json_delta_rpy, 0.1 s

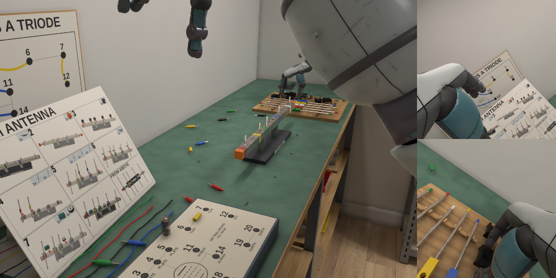R 729 -665 38, 4 0 -100, 100 1 4, 27, tips 22 25 153, 22 90 154, 9 54 93. L 625 548 452, 42 -7 -91, -89 16 -42, 119, tips 21 14 152, 30 -130 154, 6 -130 154. Base. Camera 286 1056 498, 42 -83 -37, -89 -46 0

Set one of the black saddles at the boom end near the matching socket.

{"right": {"position": {"x": 0.3, "y": -0.1, "z": -0.5}}}
